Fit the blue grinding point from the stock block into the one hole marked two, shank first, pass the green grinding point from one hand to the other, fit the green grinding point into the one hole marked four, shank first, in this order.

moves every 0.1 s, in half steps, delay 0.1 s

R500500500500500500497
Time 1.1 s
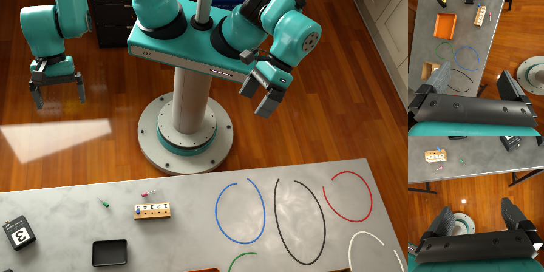C560 R429707384515583446403502476094 L550688380460576448476546586094

R504504491500496500500 L491506494503502497500
R510510478502492501496 L479514484506504493500
R516516461504486501500 L464526470511508488500
R522522448506480502495 L452534461515512483497
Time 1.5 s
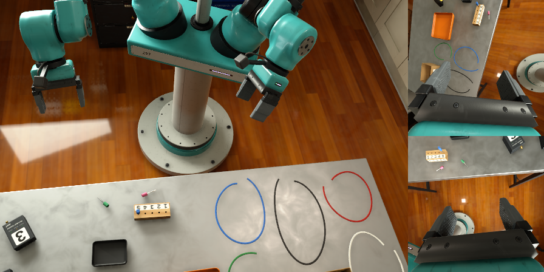C560 R432709377519584449405502469083 L544693375463581455483542589091

R524526440504476501500 L446538455517514482500
R526524439501474498495 L446538455519512484500
R526524439499474496500 L441538456518512486500
R528524439497474495495 L441538456518514488497
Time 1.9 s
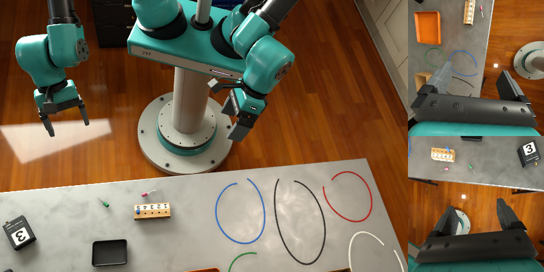C560 R437714366528584453412503453077 L534700366469590468494532595091

R528522439496476493500 L443536456519514491500
R526522439492476490495 L446536455520512493500
R527524437488474489500 L442538454520512495500
R526522439487474488496 L441536456519512499500
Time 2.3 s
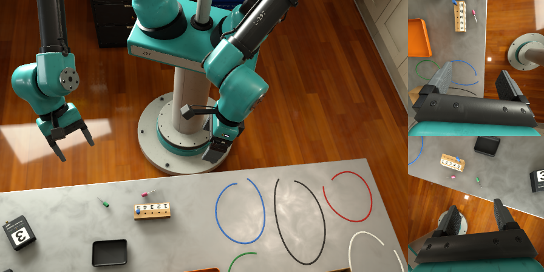C560 R443719352541579455422505437067 L521708357473595484506518598088

R526522439483476487500 L441536456518514503500
R527522437479476486497 L442536454517514505497
R523518444481480487500 L442536454519514507500
R518514455482484489500 L440536453518516511496
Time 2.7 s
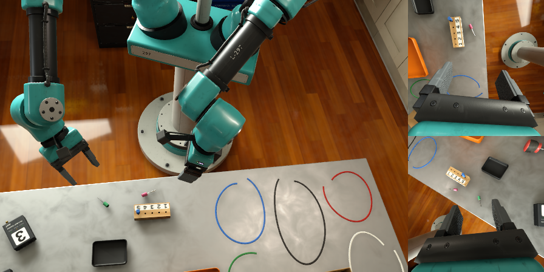C560 R449723339556569454435502424060 L509716347469595501516504599085

R511508474487490493500 L439534455515516514500
L438534453514516516500
L441534456511516520500
R500500500 L440536453510516523497
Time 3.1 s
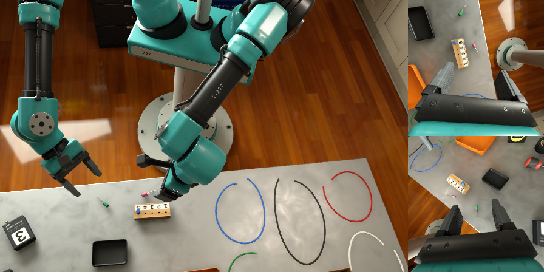C560 R450724336560564453438500421060 L496723337460590515528496596084

L440532453510518525500
L438534453507520527500
L445530459504516526500
L457524466500512523500
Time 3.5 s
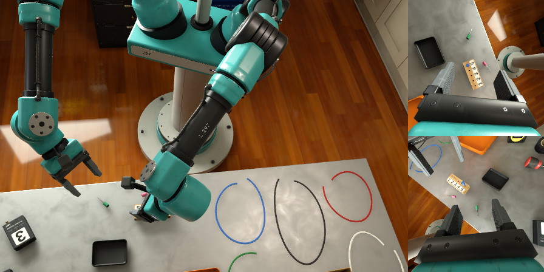C560 R450724336560564453438500421060 L483731327447580527541497591081

R500500500 L475512479500508515500
L489506493
L498500499499500502500
hold
